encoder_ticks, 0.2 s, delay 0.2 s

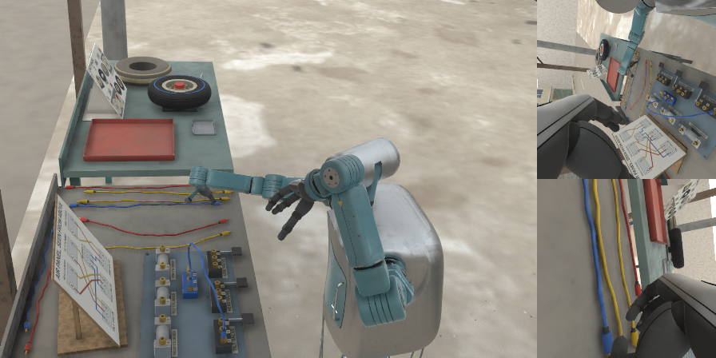R joints 58 49 -29 52 4 -96 42, 465 -669 875, -52 -18 -83, 33 -95 0, 14, tips 17 27 107, 17 67 108, 6 44 74. L joints 149 54 -70 83 125 -102 -49, 388 277 1392, 58 5 -81, 0 100 6, 96, tips 15 12 123, 21 -106 124, 4 -106 125. Torso joints 264. Base. Camera 622 1417 2153, -15 -86 -49, -99 14 7
2712,2601,1723,2641,2095,950,2531,14,17,27,107,17,67,108,6,44,74,3742,2666,1252,2993,3472,890,1492,96,15,12,123,21,-106,124,4,-106,125,264,0,0,2048

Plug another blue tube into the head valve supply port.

2724,2584,1753,2582,2086,949,2618,13,18,27,106,17,67,108,6,44,74,3742,2666,1252,2993,3472,890,1491,96,15,12,123,21,-106,124,4,-106,125,264,0,0,2048
